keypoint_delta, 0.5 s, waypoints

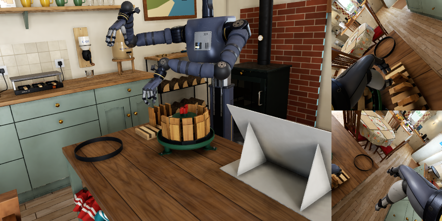R -273 66 1549, 0 100 0, -64 0 -77, 96, tips 15 -12 123, 21 106 124, 4 106 125, -13 107 122, -28 104 102. L -112 386 1393, 1 100 0, 82 -1 57, 21, tips 15 -29 124, 24 -64 125, 7 -65 125, -10 -40 66, -21 -40 59. Base. Camera 560, -2 30 95, 100 7 0

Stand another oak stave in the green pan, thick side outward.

R501500500t500500500 L496512502503501503495501498t500500500i500500500m500500500l500500500 B500500500
